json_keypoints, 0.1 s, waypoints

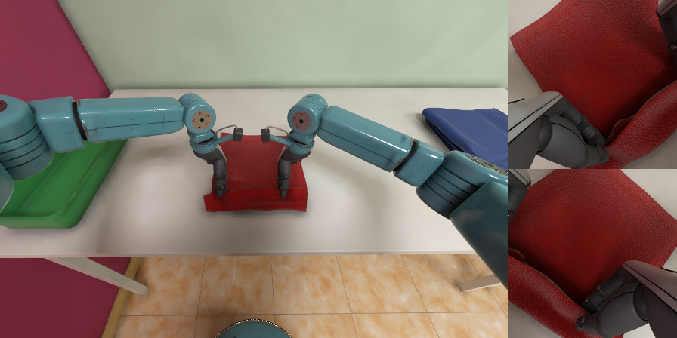R 481 -81 829, -66 9 -75, 75 0 -66, 1, tips 17 36 126, 23 52 126, 5 52 126. L 481 89 829, -67 -9 -74, -74 0 67, 1, tips 14 -35 126, 21 -51 126, 4 -51 125. Base. Head 0 50. Camera 172 0 1291, 64 0 -77, 0 -100 0
{"right": {"points": [559.8, -91.5, 919.3, 473.2, -81.2, 836.3, 489.0, -81.2, 822.4], "thumb": [17.0, 36.4, 125.6], "index": [22.9, 52.4, 126.2], "middle": [4.6, 52.4, 125.9]}, "left": {"points": [561.8, 99.6, 918.0, 473.8, 89.3, 836.4, 489.0, 89.4, 822.5], "thumb": [14.4, -34.9, 125.9], "index": [21.0, -50.6, 125.6], "middle": [3.9, -50.5, 125.3]}, "base": [0.0, 0.0, 0.000], "head": [-0.002, 0.872]}

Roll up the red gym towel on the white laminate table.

{"right": {"points": [557.3, -92.6, 921.8, 471.5, -82.2, 837.9, 486.7, -82.3, 824.8], "thumb": [16.9, 54.8, 118.9], "index": [20.5, 39.9, 121.2], "middle": [4.9, 46.1, 122.4]}, "left": {"points": [559.8, 98.6, 920.8, 473.0, 88.3, 838.0, 488.0, 88.4, 824.7], "thumb": [16.8, -55.8, 119.0], "index": [19.9, -39.7, 121.1], "middle": [4.6, -45.6, 122.4]}, "base": [-0.3, -0.1, 0.000], "head": [-0.006, 0.871]}
